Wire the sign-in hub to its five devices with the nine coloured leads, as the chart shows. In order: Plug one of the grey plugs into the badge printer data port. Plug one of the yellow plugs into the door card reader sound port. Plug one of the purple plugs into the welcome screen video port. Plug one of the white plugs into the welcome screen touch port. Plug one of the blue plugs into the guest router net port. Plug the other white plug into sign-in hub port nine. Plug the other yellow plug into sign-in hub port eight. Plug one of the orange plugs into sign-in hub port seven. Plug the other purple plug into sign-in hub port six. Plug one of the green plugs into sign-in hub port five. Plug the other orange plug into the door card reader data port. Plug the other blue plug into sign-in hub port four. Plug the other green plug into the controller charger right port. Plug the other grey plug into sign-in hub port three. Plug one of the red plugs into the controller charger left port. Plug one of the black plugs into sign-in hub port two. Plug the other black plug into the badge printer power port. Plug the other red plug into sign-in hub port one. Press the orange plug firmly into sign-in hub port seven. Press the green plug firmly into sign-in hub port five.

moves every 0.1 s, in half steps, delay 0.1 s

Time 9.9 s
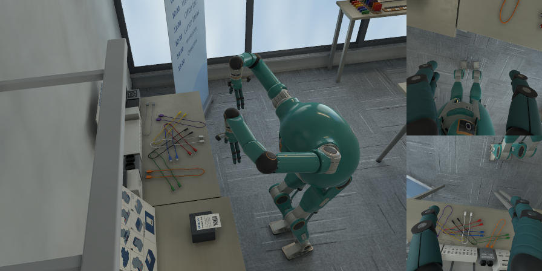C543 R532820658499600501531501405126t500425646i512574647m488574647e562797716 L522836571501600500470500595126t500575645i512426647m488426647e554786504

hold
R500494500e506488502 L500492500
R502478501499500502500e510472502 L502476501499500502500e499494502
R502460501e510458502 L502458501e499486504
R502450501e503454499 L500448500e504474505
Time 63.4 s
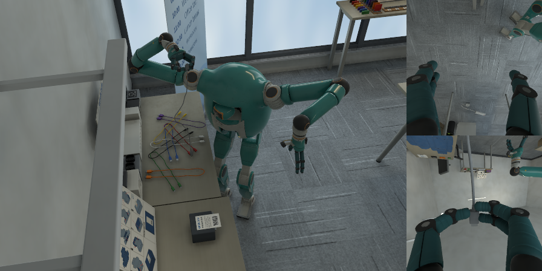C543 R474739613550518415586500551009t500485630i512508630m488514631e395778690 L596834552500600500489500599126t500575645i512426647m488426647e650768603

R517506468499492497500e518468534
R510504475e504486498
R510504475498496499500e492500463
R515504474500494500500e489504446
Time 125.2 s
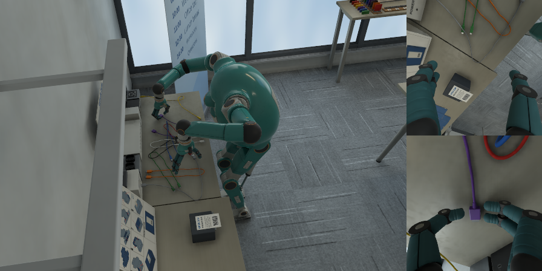C543 R413892709495600505430500429031t500475630i512523631m488523631e457836770 L467834551500600500580500560126t500575645i512426647m488426647e539768531

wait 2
Ri500502502
Ri500502503m500501501
hold
Ri500503503
R501504503
R499502504i500503504
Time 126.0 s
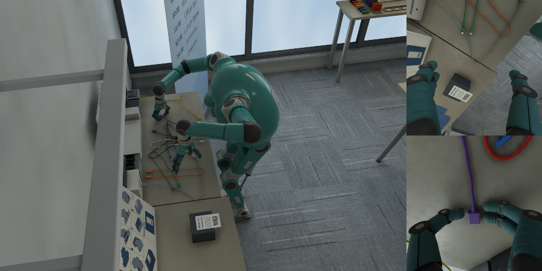C543 R413894709494600504430499428030t500475629i512522629m488523630e458837770 L467834551500600500580500560126t500575645i512426647m488426647e539768531

R499502504i500504504
R499504504
Rt500505500i500498502m500496500
Ri500496501m500495500
Rt500505500i500495501m500494500
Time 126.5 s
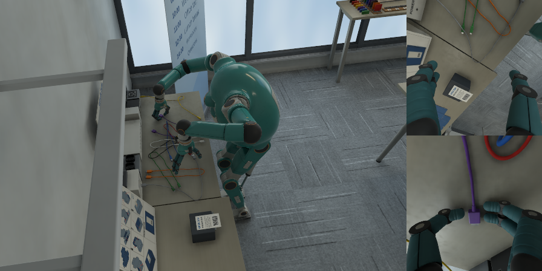C543 R413893709494600504430499428029t500476630i512522630m488523631e458837770 L467834551500600500580500561126t500575645i512426647m488426647e539768531

Rt500503500i500496501m500495500
Rt500502500i500496501m500494500
Rt500502500i500496501m500495500
Rt500498500i500496501m500500499
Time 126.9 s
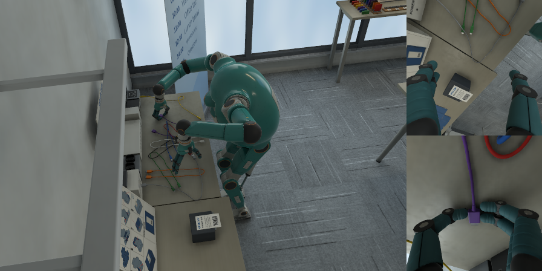C543 R413894710494600504430499428018t500481630i512517630m488516631e458837770 L467834551500600500580500561126t500575645i512426647m488426647e539768531

Ri500496501
Ri500496501
Ri500496501
Ri500496501
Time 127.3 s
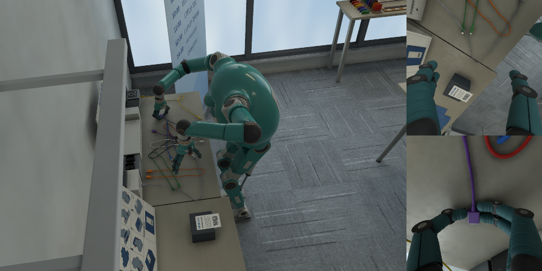C543 R413894710494600504430499428017t500480629i512512630m488516630e458837770 L467834551500600500580500561126t500575645i512426647m488426647e539768531

Ri500496501
Ri500496501
Ri500496501
Rt500504499i500501500m500499500
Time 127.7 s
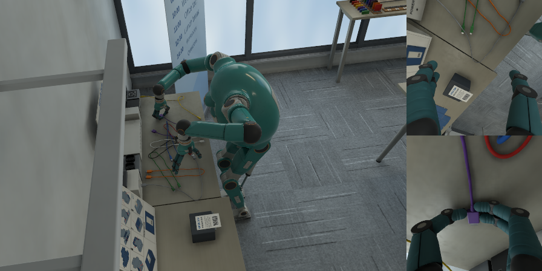C543 R413894710495600504430499428015t500479629i512507630m488516630e458837770 L467834551500600500580500561126t500575645i512426647m488426647e539768531

Rt500507498i500499499m500497499
Rt500510496i500496498m500494498
hold
hold
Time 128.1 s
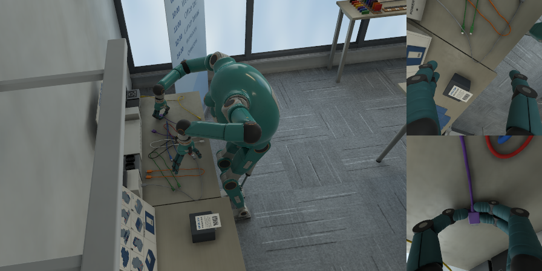C543 R413894710495600504430499428012t500482629i512507629m488516630e458837770 L467834551500600500580500560126t500575645i512426647m488426647e539768531

hold
R502500501m500494498
R500490500t500508497i500495498
R500478500
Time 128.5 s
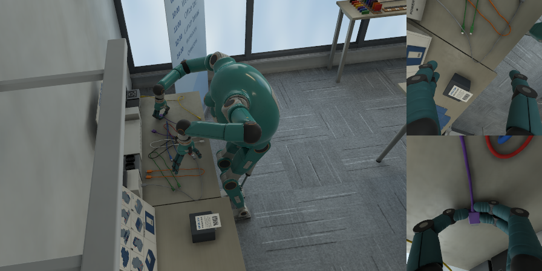C543 R413894710495600504430499428012t500483629i512507630m488515630e458837770 L467834551500600500580500561126t500575645i512426647m488426647e539768531

R498462499
R500454500
R499458502
R499472502
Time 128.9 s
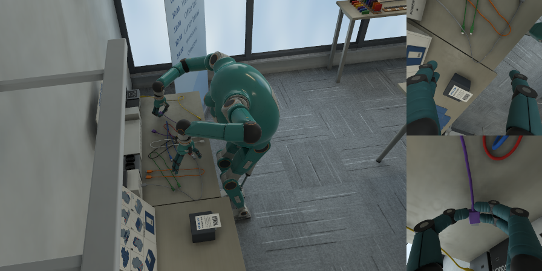C543 R413886710495600505430499428011t500483629i512508630m488516631e457834771 L467833551500600500580500561126t500575645i512426647m488426647e539768531

R500486500
hold
hold
R500500500
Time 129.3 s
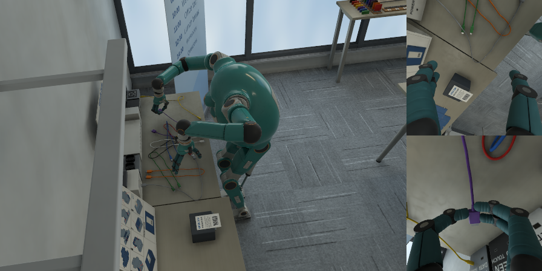C543 R413882710495600505430500428011t500483629i512508630m488516631e456832771 L467834551500600500580500561126t500575645i512426647m488426647e539768531

hold
hold
R483478503500482500500
R467456509497460501500
R453452516496440499500
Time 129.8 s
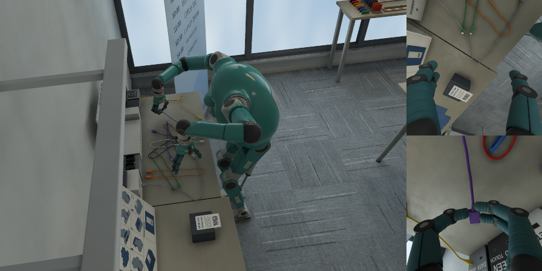C543 R412881710494600504434500425011t500483629i512508630m488516631e455831771 L467834551500600500580500561126t500575645i512426647m488426647e539768531

R446468521496428499500
R444504522494422501500
R447542520494424501500
R455556512494442501500
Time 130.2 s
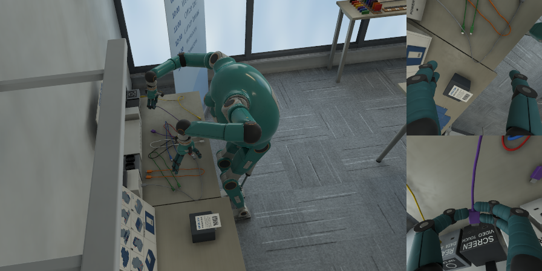C543 R401875714492600498479497402011t500483629i512508630m488516631e453824773 L467834551500600500580500561126t500575645i512426647m488426647e539768531

R457552506497460501500
R460536501499478502500
R465522498
R480510498500500500500
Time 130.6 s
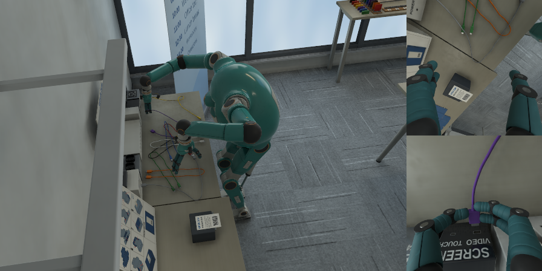C543 R391885716493600494512495401011t500483629i512508630m488516631e452827769 L467834551500600500580500560126t500575645i512426647m488426647e539768531

hold
hold
hold
R500500500
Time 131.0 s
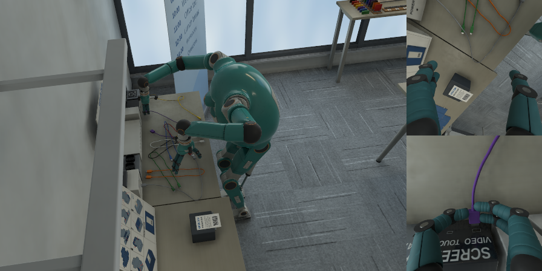C543 R388886716493600494512495401011t500483629i512508630m488516631e451828767 L467834551500600500580500561126t500575645i512426647m488426647e539768531

hold
hold
hold
hold
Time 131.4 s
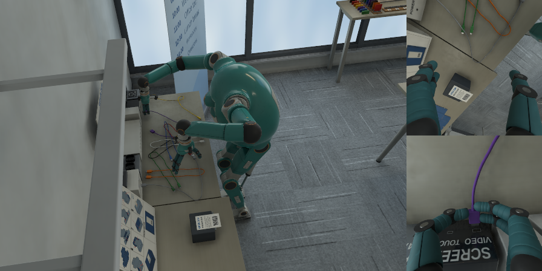C543 R388886716493600494512495401011t500483629i512508630m488516631e451828767 L467834551500600500580500561126t500575645i512426647m488426647e539768531

R492496497t500509495i500492496m500492496
R483492496497498501500t500512493i500490495m500490495
R483496496
R490504498m500490495
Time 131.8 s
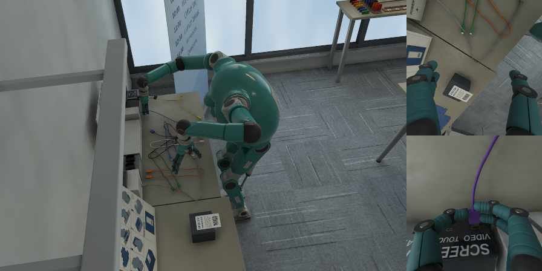C543 R386885715493600493512494401011t500483629i512507630m488515631e450828766 L467834551500600500580500561126t500575645i512426647m488426647e539768531

R494506498
R494504498
R493500500m500490495
R491498499
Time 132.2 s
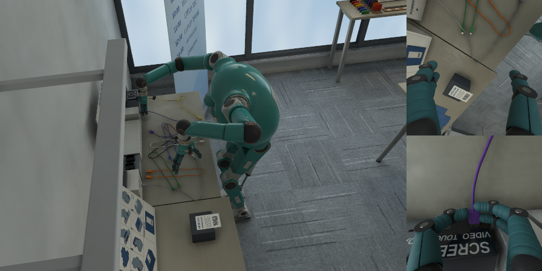C543 R385886715493599493513494401011t500483629i512507630m488515630e449828765 L467834551500600500580500560126t500575645i512426647m488426647e539768531

R491496499
R488494499500502500500
R487496498
R484498499
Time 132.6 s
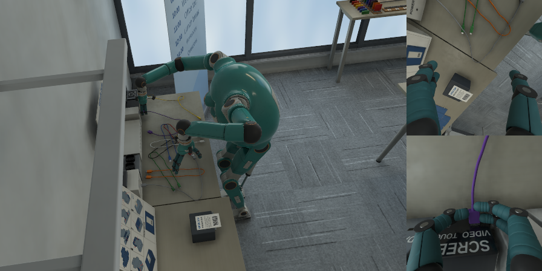C543 R384886715493600493512494401011t500483629i512507630m488515630e448828764 L467834551500600500580500560126t500575645i512426647m488426647e539768531

R480498498
R480498498
R480498498
R477498498
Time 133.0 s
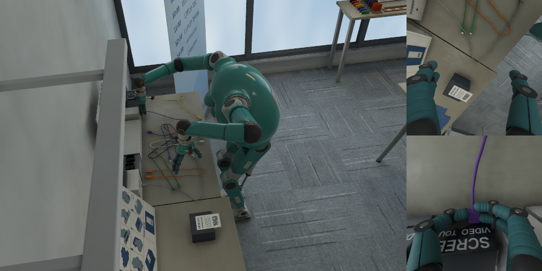C543 R383886714494600493512494401011t500483629i512507630m488515631e447828763 L467833551500600500580501560126t500575645i512426647m488426647e539768531

R477498498
hold
hold
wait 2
R488498499t500511494i500492496m500491496
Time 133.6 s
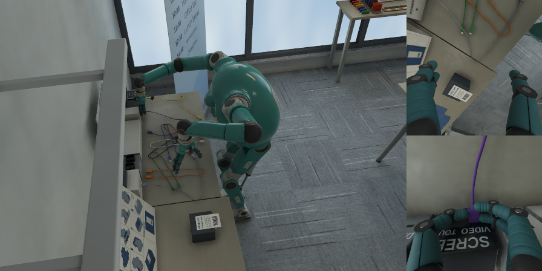C543 R383886714494600493512494401011t500483629i512507630m488515630e447828762 L468833551499600500580501560126t500575645i512426647m488426647e539768531

R497498501t500505497i500501499m500497498
R499498502t500497500i500510500m500504499
Rt500494501i500513501m500506500
R498498499t500494501i500514501m500505500
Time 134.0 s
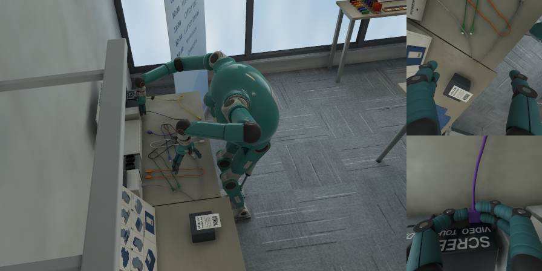C543 R383886715493600493512494401016t500482629i512511629m488518630e448828764 L467834551500600500580500561126t500575645i512426647m488426647e539768531

Rt500496500i500511501m500504500
R503494499t500499499i500504500m500503500
R507484500t500501499i500498500m500501500
R518470498m500499500
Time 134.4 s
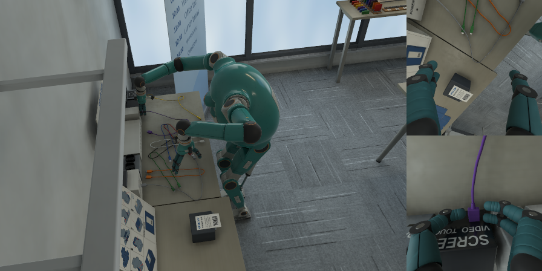C543 R383884714493599493512494401028t500477629i512523631m488522630e448827764 L467834551500600500580500561126t500575645i512426647m488426647e539768531

R530460492501500498500m500498500
R538458477505500496500
R540458467511500495500
R534466465509500497500
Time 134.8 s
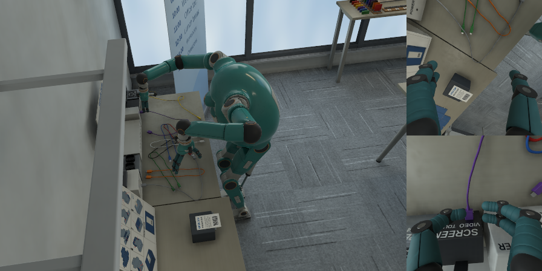C543 R390876711494600495512496401025t500478629i512520631m488520630e448825766 L467834551500600500580500561126t500575645i512426647m488426647e539768531

R527476472507500497500
R515488486
R503494495
hold
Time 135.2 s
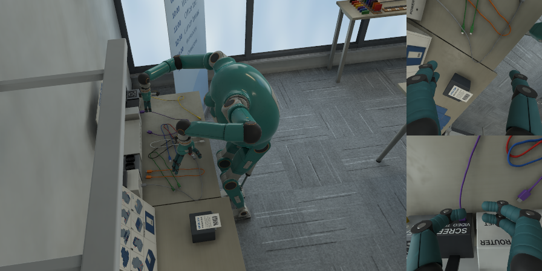C543 R395872706496600500512500401025t500478629i512520631m488520630e446823764 L467834551500600500580500561126t500575645i512426647m488426647e539768531

hold
B499500501
B496499508
B490498521
B482497536
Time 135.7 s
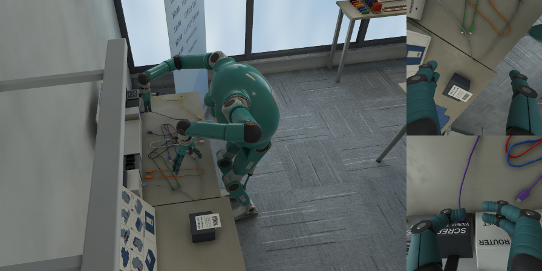C543 R395872705496600500513500401025t500478629i512520631m488520630e446823763 L468834551500600500579500561126t500575645i512426647m488426647e540768531

R504498501500500500500 B475495550
B471494561
B468493567
B466492570
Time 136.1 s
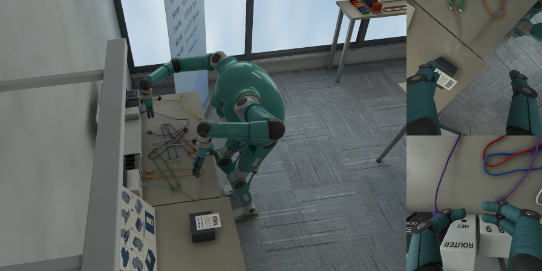C543 R400871688496600499526500404025t500478629i512520631m488520630e442823752 L495834546500600500570500572126t500575645i512426647m488426647e569768537

B466492570
B468493567
B472494560
B476495550
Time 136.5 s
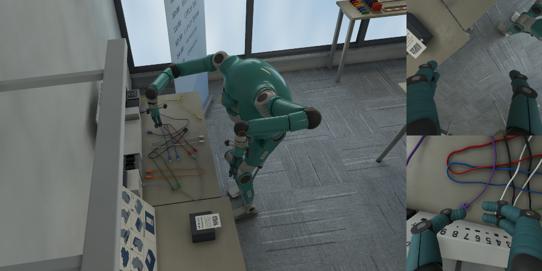C543 R413871665497600498546500411025t500478629i512520631m488520630e440823736 L535833546500600500553501585126t500575645i512426647m488426647e609768552

B482496537
B490498521
hold
hold
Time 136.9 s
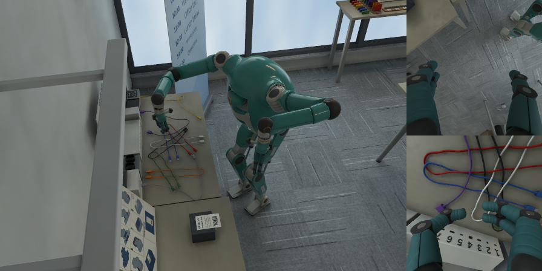C543 R422871654497600498556500417025t500478629i512520631m488520630e440823728 L557833550499600499543501590126t500575645i512426647m488426647e630768565

hold
R500500500
hold
hold
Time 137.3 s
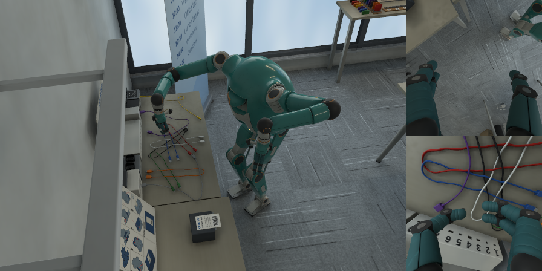C543 R421872653497600498556500417025t500478629i512520631m488520630e440823728 L556834549500600500543500590126t500575645i512426647m488426647e629768564

hold
R521500498500482500500
R544500496500462500500
R558500497498444499500
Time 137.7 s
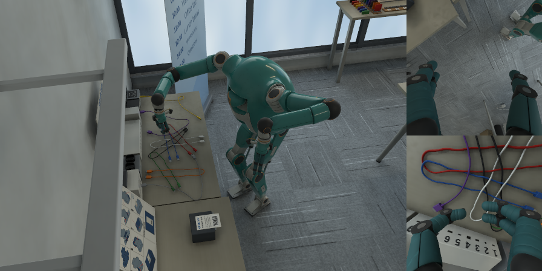C543 R423872653497600498561500420025t500478629i512520631m488520630e440823728 L557834549500600500543500590126t500575645i512426647m488426647e630768564

R562500495498432499500
R559502495498424499500
R557502496499420497500
R552500495499420497500
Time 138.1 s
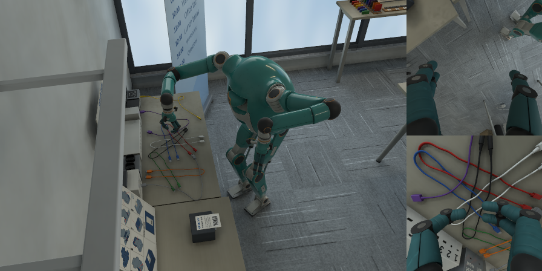C543 R436872652498600496591500459025t500478629i512520631m488520630e441824729 L557834549500600500543500590126t500575645i512426647m488426647e630768564

R552500495499420497500
R549502495499420497500
R549502495499420497500
R548502494498420496500
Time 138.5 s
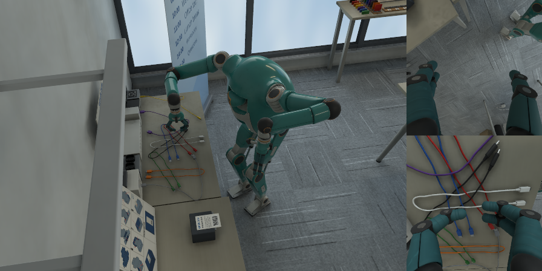C543 R448872651501600495598500519025t500478629i512520631m488520630e440823728 L557834549500600500543500590126t500575645i512426647m488426647e630768564

R549504495498420496500
R549508495499420497500
R551510494499420497500
R552514495499420497500
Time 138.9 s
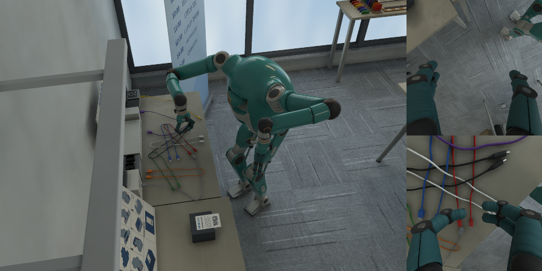C543 R459873650504600496570500571025t500478629i512520631m488520630e440824726 L557834549500600500543500590126t500575645i512426647m488426647e630768564

R555518494499422497500
R553524493499426497500
R551530494499432497500
R539530496499448497500
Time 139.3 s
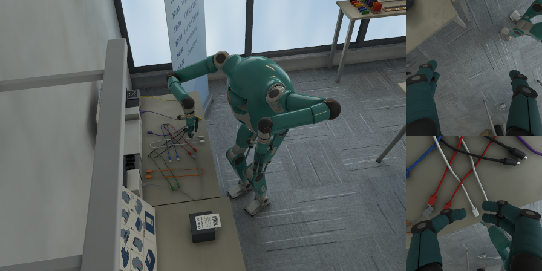C543 R471877648506600499518500598025t500478629i512520631m488520630e441826720 L557834549500600500543500590126t500575645i512426647m488426647e630768564

R528526498499466497500
R514516500500484500500
R504504501500494500500
R500500500
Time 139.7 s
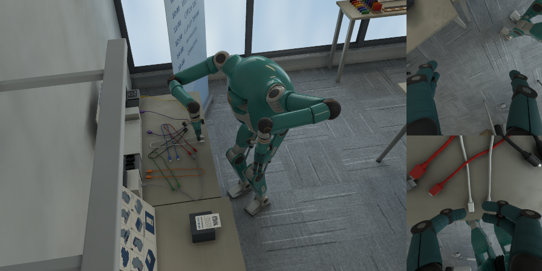C543 R477883648507600501490500599025t500478629i512520631m488520630e442828716 L557834549500600500543500590126t500575645i512426647m488426647e630768564

hold
hold
hold
R507522490t500503500i500497500m500497500
R510544482t500501500i500499500m500499500
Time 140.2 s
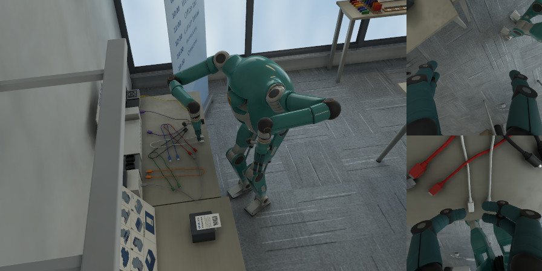C543 R477883648507600501489500599025t500478629i512520631m488520630e442828716 L557834549500600500543500590126t500575645i512426647m488426647e630768564

R507546486t500503499i500497499m500497499
R504536491t500499500i500499500m500499500
R504520483t500502499i500497499m500498499
R503508475t500501501i500499501m500499501
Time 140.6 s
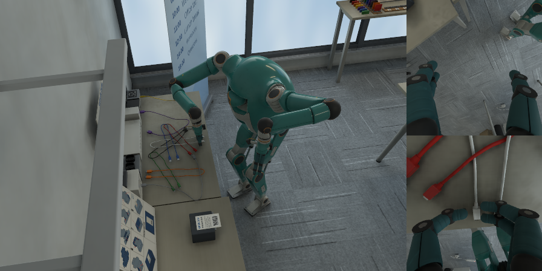C543 R479892645507600501489500599020t500481629i512518630m488518630e444833713 L557834549500600500543500590126t500575645i512426647m488426647e630768564

Rt500502500i500499500m500499500
R501506498t500503499i500497499m500497499
R499510504t500500501i500501500m500500501
R499510504i500501501m500500501
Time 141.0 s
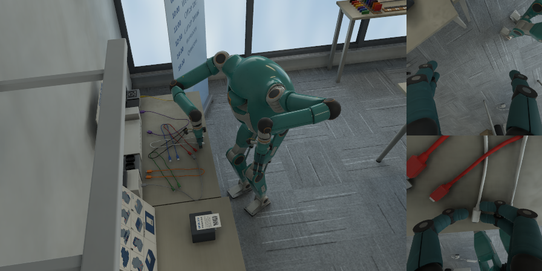C543 R479893641507600501489500599017t500482629i512516630m488516630e445834711 L557834549500600500543500590126t500575645i512426647m488426647e630768564

R499506502t500499501i500502501m500501501
hold
Ri500502502
Rt500498502
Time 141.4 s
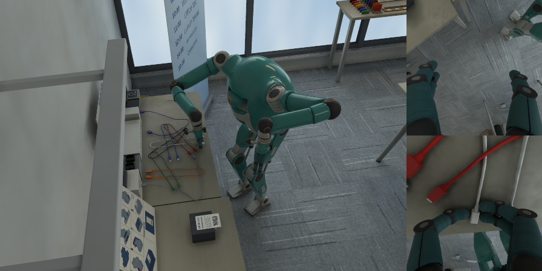C543 R479894642507600500489500599016t500483628i512516629m488517631e445834711 L557834549500600500543500590126t500575645i512426647m488426647e630768564

Ri500503502
Rm500501500
R499506502500502500500i500504503
R499504502500512500500
R499502502500522500500t500497503
R498502499502526501500i500504503
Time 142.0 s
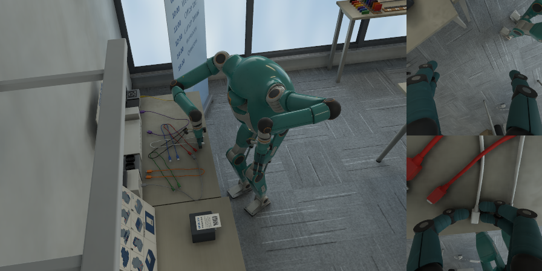C543 R479894642507600500495501600017t500483629i512516630m488517631e445835711 L557834549500600500543500590126t500575645i512426647m488426647e630768564

R498502499502524501500i500504503
R498504499500516500500
R499506502
R499506502
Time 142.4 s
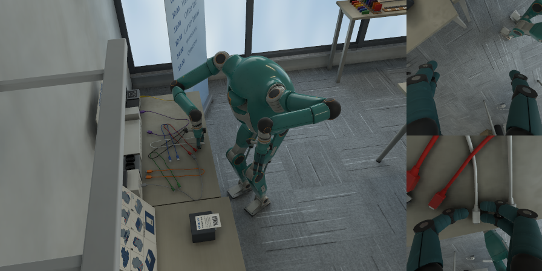C543 R479893641506600499509501600018t500482630i512517631m488517631e446836712 L557834549500600500543500590126t500575645i512426647m488426647e630768564

R499506502501500498500t500498501
Rt500503500i500497501m500496500
Rt500505500i500495500m500495500
Rm500495500
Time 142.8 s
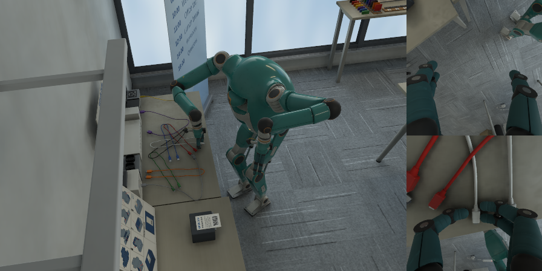C543 R479893641507600499509500600016t500483630i512516631m488516631e446836712 L557834549500600500543500590126t500575645i512426647m488426647e630768564

Rt500504500i500495500m500495500
Rt500498500i500495500m500499500
Ri500498500
Rt500501499m500497499
